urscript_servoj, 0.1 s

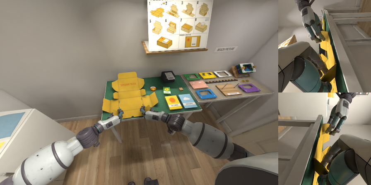R joints 12 51 -33 123 31 -12 -56, 543 -129 39, 86 11 -49, -1 98 19, 23, tips 22 34 153, 30 76 155, 6 78 154. L joints 22 55 -47 124 -16 -13 -6, 540 109 42, 87 -9 -49, -1 98 -20, 23, tips 22 -35 153, 30 -77 155, 6 -79 154. Torso joints 517. Base. Head -9 49. Camera 167 -12 686, 65 -10 -75, -15 -99 0
servoj([0.2141, 0.8841, -0.5834, 2.1504, 0.5357, -0.2072, -0.9824]) # right
rq_move(207) # right
set_thumb([0.022, 0.034, 0.153]) # right
set_index([0.030, 0.076, 0.155]) # right
set_middle([0.006, 0.078, 0.154]) # right
servoj([0.3768, 0.9572, -0.8224, 2.1664, -0.2800, -0.2343, -0.1045]) # left
rq_move(206) # left
set_thumb([0.022, -0.035, 0.153]) # left
set_index([0.030, -0.077, 0.155]) # left
set_middle([0.006, -0.079, 0.154]) # left
set_torso([0.517])
set_base([0.000, 0.000, 0.0000])
set_head([-0.1498, 0.8514])

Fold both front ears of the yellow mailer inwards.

servoj([0.2130, 0.8655, -0.5757, 2.1635, 0.5081, -0.2578, -0.9917]) # right
rq_move(224) # right
set_thumb([0.021, 0.038, 0.153]) # right
set_index([0.030, 0.070, 0.155]) # right
set_middle([0.006, 0.073, 0.154]) # right
servoj([0.4268, 0.9642, -0.8766, 2.1787, -0.2598, -0.2869, -0.1284]) # left
rq_move(224) # left
set_thumb([0.021, -0.039, 0.153]) # left
set_index([0.030, -0.071, 0.155]) # left
set_middle([0.005, -0.074, 0.154]) # left
set_base([0.000, 0.000, -0.0001])
set_head([-0.1509, 0.8512])
